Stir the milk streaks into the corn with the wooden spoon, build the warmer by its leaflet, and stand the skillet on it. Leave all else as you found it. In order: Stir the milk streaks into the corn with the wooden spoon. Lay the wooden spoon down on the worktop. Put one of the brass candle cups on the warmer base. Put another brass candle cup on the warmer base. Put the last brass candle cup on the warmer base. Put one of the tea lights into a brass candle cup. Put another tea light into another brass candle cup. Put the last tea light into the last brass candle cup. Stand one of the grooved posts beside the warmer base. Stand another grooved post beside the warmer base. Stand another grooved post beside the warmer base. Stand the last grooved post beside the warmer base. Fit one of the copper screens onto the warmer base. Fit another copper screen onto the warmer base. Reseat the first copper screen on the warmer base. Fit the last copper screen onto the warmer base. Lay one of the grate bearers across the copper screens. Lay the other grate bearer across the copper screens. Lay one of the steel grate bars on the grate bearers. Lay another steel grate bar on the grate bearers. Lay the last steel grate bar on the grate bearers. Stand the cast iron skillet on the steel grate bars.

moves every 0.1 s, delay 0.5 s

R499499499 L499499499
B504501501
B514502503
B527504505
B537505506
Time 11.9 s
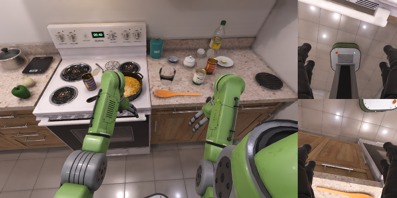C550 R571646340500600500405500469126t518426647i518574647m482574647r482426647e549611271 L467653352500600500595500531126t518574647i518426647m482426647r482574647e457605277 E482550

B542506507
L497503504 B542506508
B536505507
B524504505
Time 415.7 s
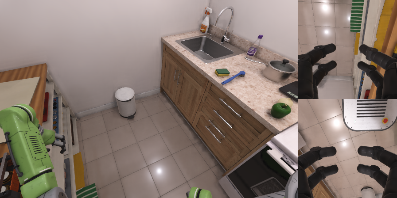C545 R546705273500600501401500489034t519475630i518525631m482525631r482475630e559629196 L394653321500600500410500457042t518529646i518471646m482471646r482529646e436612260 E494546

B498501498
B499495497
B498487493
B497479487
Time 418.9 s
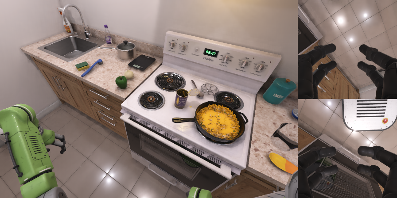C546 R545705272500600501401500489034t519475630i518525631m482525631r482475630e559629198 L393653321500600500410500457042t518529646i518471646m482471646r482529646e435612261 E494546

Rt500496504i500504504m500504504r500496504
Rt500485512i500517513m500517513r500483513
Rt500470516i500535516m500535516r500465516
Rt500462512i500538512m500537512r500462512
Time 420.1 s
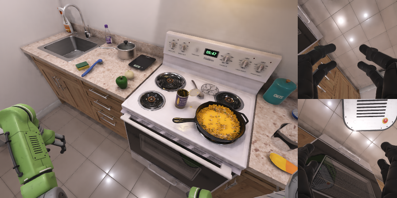C546 R545705272500600501401500489126t519428647i518573647m482573647r482427647e560629197 L394653321500600500410500457042t518529646i518471646m482471646r482529646e436612261 E494546

R495452522t500506500i500489500m500489500r500511500
R493453524t500504500i500489500m500489500r500511500
R490457527t500504500i500489500m500489500r500512500
R486463532501501501500t500505500i500489500m500489500r500511500
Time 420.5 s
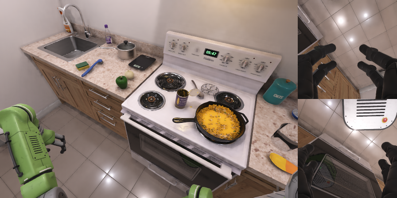C546 R545697276500600501401500489113t518437647i518566647m482566647r482434647e559630200 L394653321500600500410500457042t518529646i518471646m482471646r482529646e436612261 E494546

R482469537503501501500t500507500i500489500m500489500r500512500
R479473539503500500500t500508500i500489500m500489500r500512500
R478474540504500500500t500508500i500488500m500489500r500512500
R478475541505500501500t500508500i500495500m500490500r500505500
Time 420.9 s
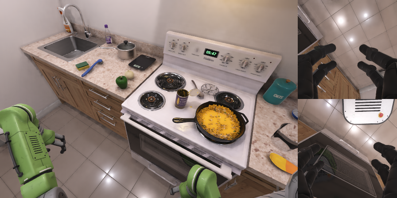C546 R542678286500600501401501489092t518444647i518552647m482553647r482448647e558638213 L394653321500600500410500457042t518529646i518471646m482471646r482529646e436612261 E494546

R479475540505500501500t500509500i500495500m500495500r500505500
R489471531505498501500t500509500i500496500m500496500
R503467521505496501500t500502500i500494499m500495499r500506499
R517467521508494501500t500511498i500479495m500480495r500520495
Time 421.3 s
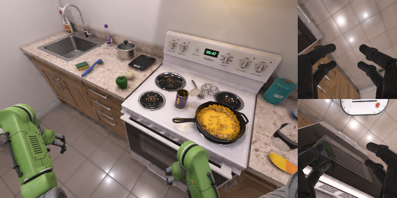C546 R533666302500600505401501490070t519453647i518539647m482540647r482462647e555635233 L394653321500600500410500457042t518529646i518471646m482471646r482529646e436612260 E494546

R525469526510492501500t500504500i500499500m500500499r500499500
R523478525509492499500m500505501r500495501
R516489518507494498500i500510502
R509496510
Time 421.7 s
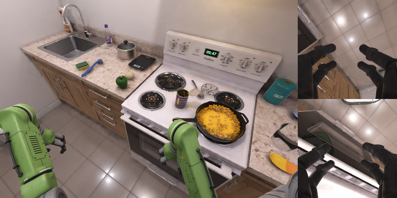C546 R529653316499599511401501487055t518463647i518534647m482533647r482467647e552627244 L394653321500600500410500457042t518529646i518471646m482471646r482529646e436612260 E494546

hold
R501499499501500500500
hold
hold
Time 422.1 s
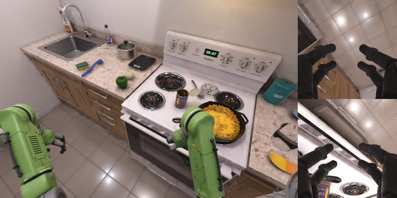C546 R537644327497597523403503476048t518467647i518531646m482532646r482469646e550626249 L394653321500600500410500457042t518529646i518471646m482471646r482529646e436612260 E494546

hold
hold
R500500499
R500500497
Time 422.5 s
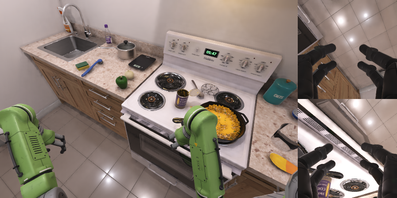C546 R538644328497597525403504476050t518467647i518533646m482533647r482468646e550626249 L394653321500600500410500457042t518529646i518471646m482471646r482529646e436612260 E494546

R501500497
R501500498
hold
hold
B498499497
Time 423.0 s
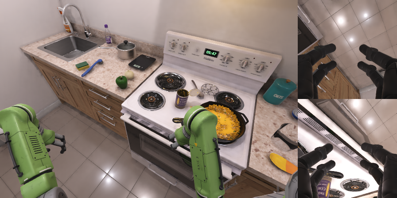C546 R538644328497597525403504476050t518467647i518533646m482533647r482467646e550626249 L394653321500600500410500457042t518529646i518471646m482471646r482529646e436612260 E494546

B488494485
B475487468
B466482457
B467483459
